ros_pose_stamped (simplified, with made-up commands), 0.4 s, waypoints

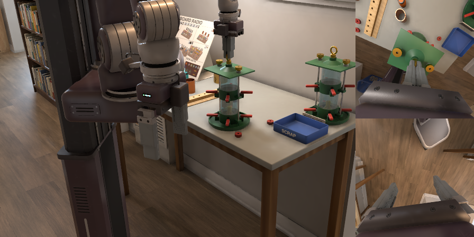R 190 -394 331, 0 0 -100, 34 94 0, 94. L 263 371 272, 0 0 -100, 88 -48 0, 5. Base. Camera 345 -1055 686, -18 89 -42, 98 17 -6
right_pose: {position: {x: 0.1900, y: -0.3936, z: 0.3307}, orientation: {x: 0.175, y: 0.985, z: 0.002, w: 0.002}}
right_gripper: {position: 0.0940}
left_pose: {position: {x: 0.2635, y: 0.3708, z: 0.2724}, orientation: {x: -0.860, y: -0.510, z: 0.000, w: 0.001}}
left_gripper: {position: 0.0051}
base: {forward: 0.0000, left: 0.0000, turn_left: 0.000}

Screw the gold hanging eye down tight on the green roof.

right_pose: {position: {x: 0.1900, y: -0.3936, z: 0.3308}, orientation: {x: 0.175, y: 0.985, z: 0.002, w: 0.002}}
left_pose: {position: {x: 0.2639, y: 0.3710, z: 0.2728}, orientation: {x: -0.864, y: -0.504, z: 0.000, w: 0.001}}
left_gripper: {position: 0.0000}
base: {forward: 0.0000, left: -0.0001, turn_left: 0.000}
